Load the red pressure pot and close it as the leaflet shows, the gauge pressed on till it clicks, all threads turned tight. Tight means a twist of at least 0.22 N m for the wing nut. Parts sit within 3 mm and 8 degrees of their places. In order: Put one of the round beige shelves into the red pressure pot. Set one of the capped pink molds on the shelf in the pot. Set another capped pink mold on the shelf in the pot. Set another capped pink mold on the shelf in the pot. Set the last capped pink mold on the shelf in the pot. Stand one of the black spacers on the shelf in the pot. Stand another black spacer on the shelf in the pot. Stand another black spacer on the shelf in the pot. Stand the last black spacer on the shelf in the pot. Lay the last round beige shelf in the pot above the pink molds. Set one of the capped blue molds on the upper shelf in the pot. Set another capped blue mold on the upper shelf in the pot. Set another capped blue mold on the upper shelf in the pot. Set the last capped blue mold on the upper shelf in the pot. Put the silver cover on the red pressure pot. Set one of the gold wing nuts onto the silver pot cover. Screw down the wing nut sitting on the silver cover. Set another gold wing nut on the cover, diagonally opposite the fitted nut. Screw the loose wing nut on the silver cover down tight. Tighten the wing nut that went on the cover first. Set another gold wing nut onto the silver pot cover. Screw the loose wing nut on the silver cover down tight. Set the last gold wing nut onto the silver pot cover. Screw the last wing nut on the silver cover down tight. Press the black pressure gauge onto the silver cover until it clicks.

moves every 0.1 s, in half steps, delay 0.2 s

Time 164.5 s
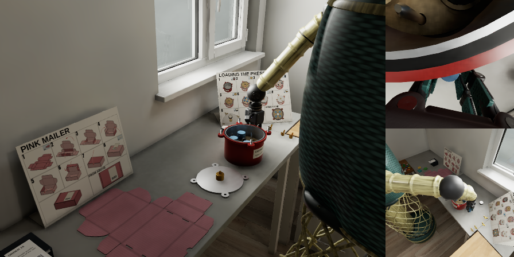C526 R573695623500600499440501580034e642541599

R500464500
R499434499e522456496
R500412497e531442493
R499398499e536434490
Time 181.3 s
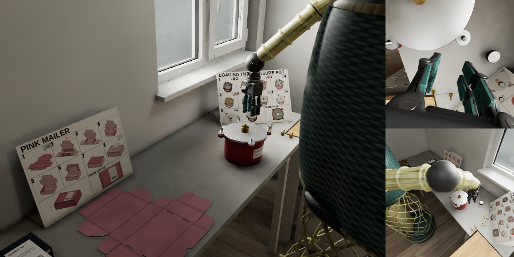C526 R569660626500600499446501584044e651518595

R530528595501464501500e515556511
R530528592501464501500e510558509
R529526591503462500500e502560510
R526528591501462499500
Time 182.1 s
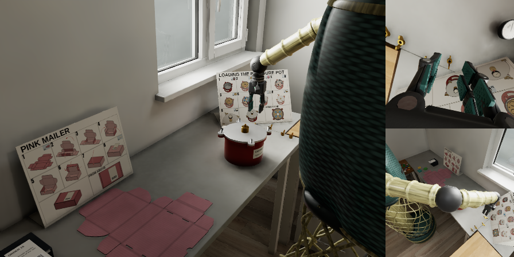C526 R582674665501600498410501543044e655544599

R497526503503488500500
R497510497
hold
hold
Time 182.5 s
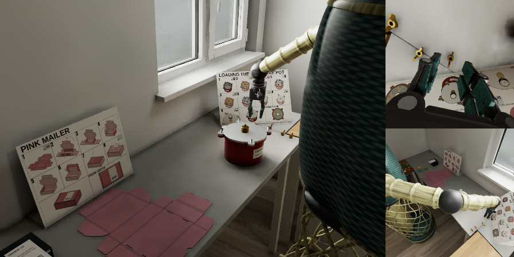C526 R583683669501600499405501530044e652553600

hold
R499510499500500500476
R497520497
R497532497e493526499
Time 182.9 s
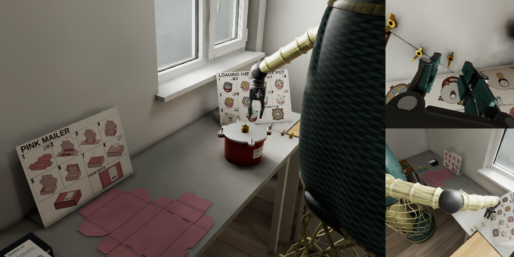C526 R583683669500600499405501530043e652553600

R497538497e494530497
R500542497500502500500
R499538499
R497532497
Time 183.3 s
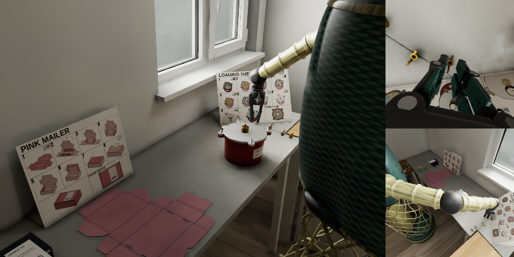C526 R583691668500600499405501531020e650558600

R499522499
hold
R500502500
hold
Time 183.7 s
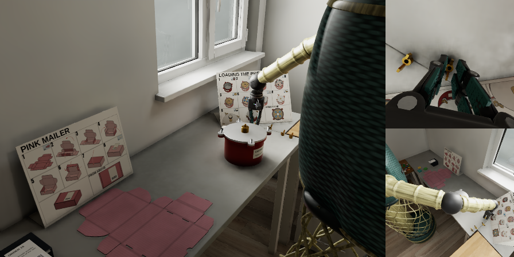C526 R583697668501600499405501531020e647563599

hold
R499498499500500500480
hold
hold
hold
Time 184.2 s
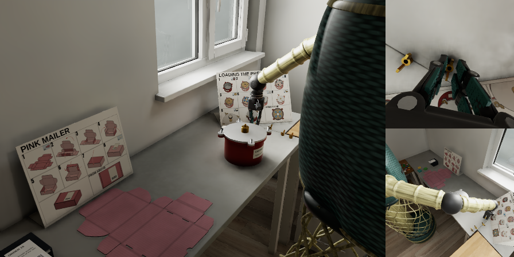C526 R583697668500600499405501531020e647564599

hold
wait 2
R501498499
hold
hold
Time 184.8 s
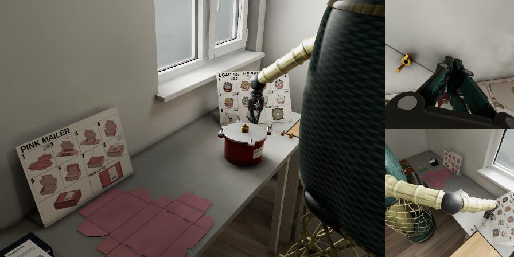C526 R583697668500600499405501531003e647564599

R500498500
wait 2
R500484497
R498464496
R491438486
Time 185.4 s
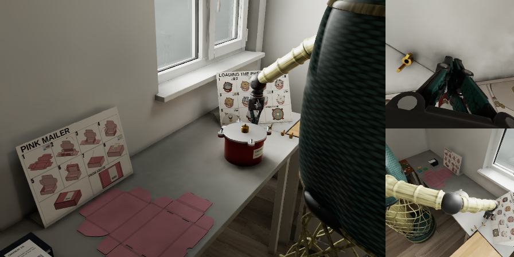C526 R583697668500600499405501531003e647564599

R483420471e526434501
R472420451e523428499
R465430434e517430496
R459438426e510436495
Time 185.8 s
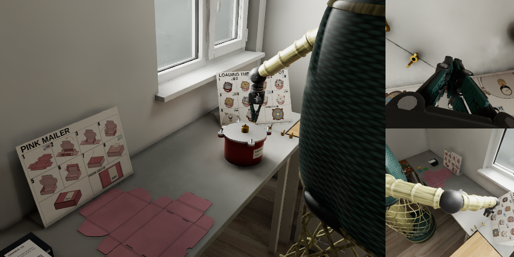C526 R581685665500600500405500531003e651553600

R458442422e505440494
R456442420500500500500e500442494
R456442420
R456442420
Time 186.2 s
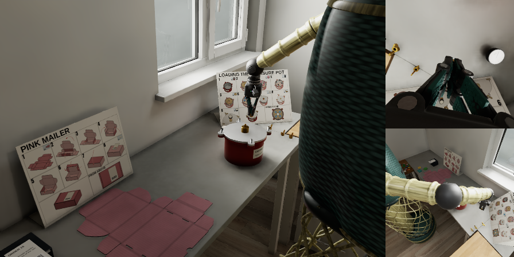C526 R573671650500600500405500531003e654539599

R455442422
R453442420e484454491
R456450423
R463476434
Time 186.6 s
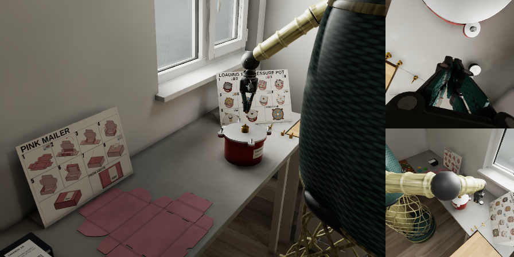C526 R564659633500600500405500531003e652526597

R470504449
R481524470
R494530489
R499520499
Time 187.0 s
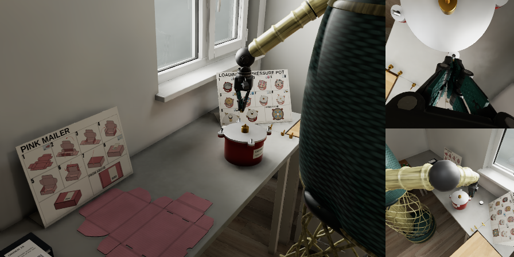C526 R556653619500600500405500531003e647519595

hold
hold
hold
hold
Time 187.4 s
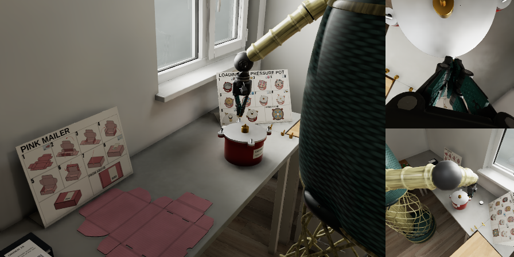C526 R555657618500600499405500531003e645521596

R497506500e501506501
R496510502e497512503
R497514500e495512503
R500512500e496508502
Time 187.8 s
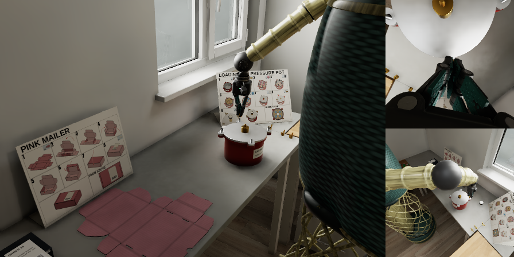C526 R555658618500600499405500531003e644522596

R500512500e496508502
R500514500e496510502
R500514500
R500512500501502499500
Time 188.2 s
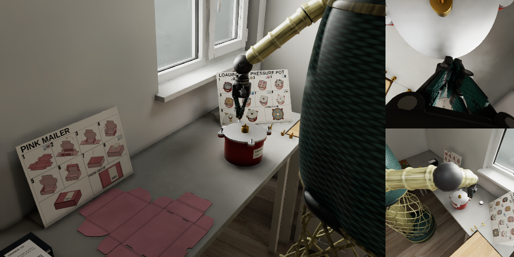C526 R554661618500600499405500531003e644524596

R500506500501514499500
R500504500500532500500
R501504501500552500500
R500504500501562499500e487488496
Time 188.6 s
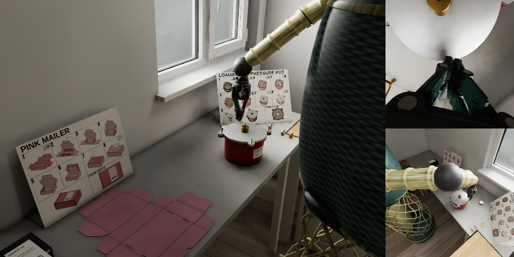C526 R554663618500600499406501535003e643525597

R500504500501542499500
R500504500500516500500
hold
hold
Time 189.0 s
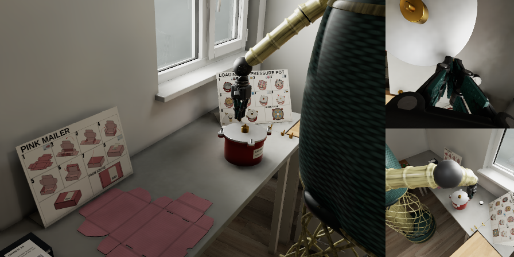C526 R554663618500600499425501566003e641523596

R500504500500514500500
R500504500500532500500
R500504500500562500500
R500504500500592500500e477480493
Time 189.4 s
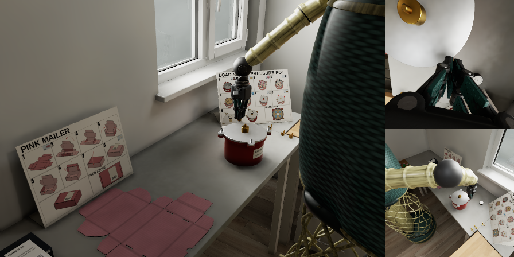C526 R554663618500600499428501570003e640523596

R500504500500604500500
R499504499500604500500e467474489
R499502499500582500500
R499502499500552500540
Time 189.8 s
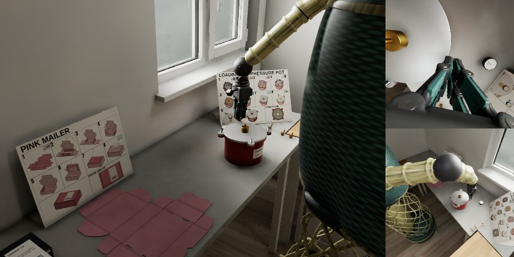C526 R554663618500600499480501598003e636518594

R500500500500528500500
Re500498500
hold
R499498499
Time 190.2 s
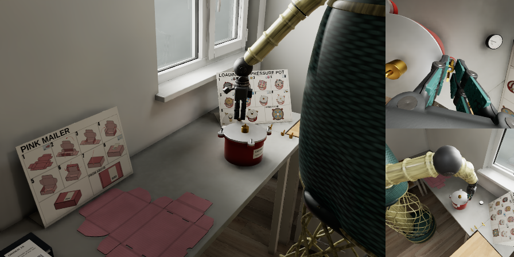C526 R554663618499600499523501597026e631514593

R478496510500496500500
R452492521500492500500
R453494525501490499500e479522503
R471498520501488499500
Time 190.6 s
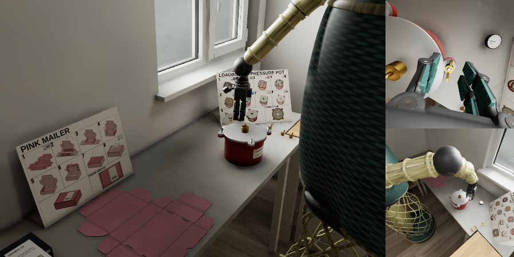C526 R553662619499600499523501597046e630515593

R490498523500488500500
R499498531501488501500
R505500537501490501500
R512500538500490500500
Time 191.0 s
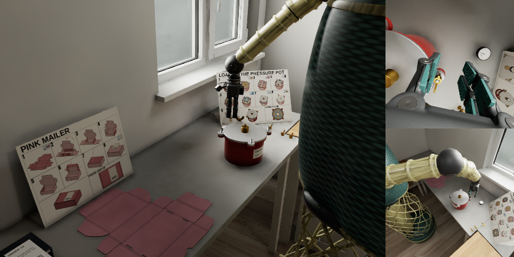C526 R545662624500600499515501599046e627520594

R524502521500488500500
R537500501500488500500
R561500493500488500500
R579500499500488500500e570488503
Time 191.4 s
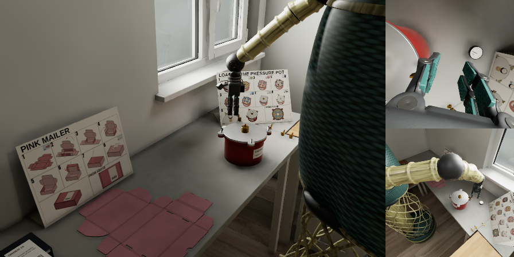C526 R548662631500600499506501600046e630522595

R566500498500488500500e560492503
R536500490500488500500e534494501
R510500477500488500500
R500500467501490499500
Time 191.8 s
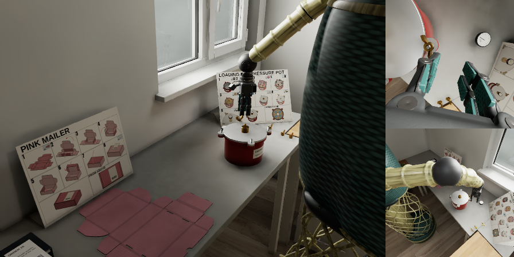C526 R562662630499600499498501600046e642520595

R495498461501490499500
R489498458500488500500
R476500470499488499500
R458500489499488499500
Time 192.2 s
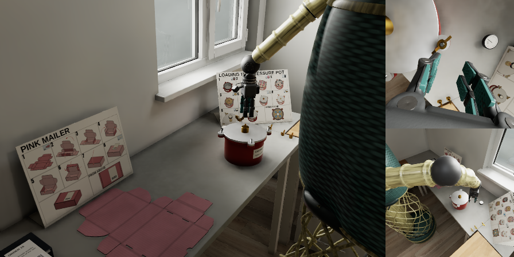C526 R563662624500600500489500599045e643517595

R430500491500488500500e456520501
R414500482500490500500
R427498485500490500500
R456498498500488500500
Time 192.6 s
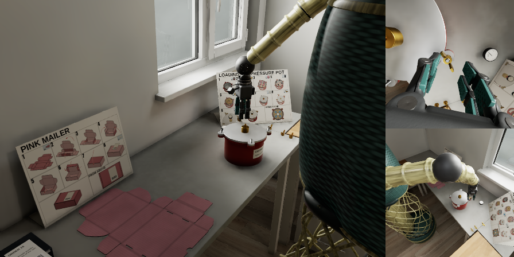C526 R555662620500600500480500598046e637519595

R479500514499488501500
R487500529500490503500
R492500539501490501500
R495500541500488500500
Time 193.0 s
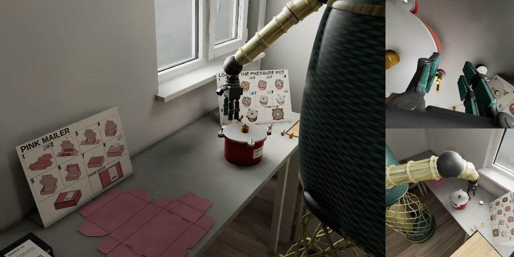C526 R543662619500600499472501596047e628522594

R511498529500488500500e517518508
R533500514500488500500
R559500518501488501500
R575500533501488501500
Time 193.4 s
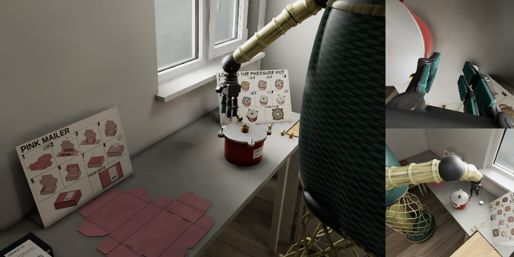C526 R543662627500600499464501593046e630526596

R562500526500488500500e554502506
R536500505499488499500e533502503
R518500483501490499500e518496500
R513498471501490499500e513488498
